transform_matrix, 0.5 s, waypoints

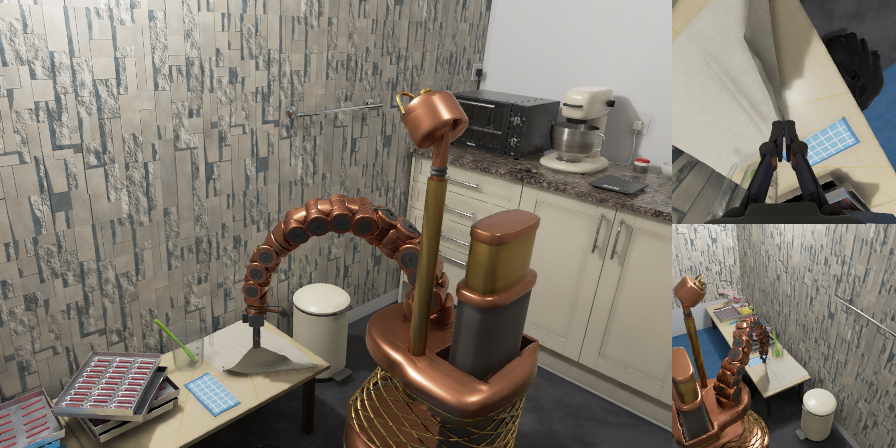R 474 371 133, 1 0 -100, -80 59 -1, 2. Camera -800 1289 1196, 66 -66 -37, -69 -72 5
matrix: -0.593 -0.805 0.008 0.474 -0.805 0.593 -0.001 0.371 -0.004 -0.007 -1.000 0.133; gripper: 0.002

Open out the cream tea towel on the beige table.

matrix: -0.666 -0.746 -0.005 0.393 -0.746 0.666 -0.002 0.423 0.005 0.002 -1.000 0.061; gripper: 0.000
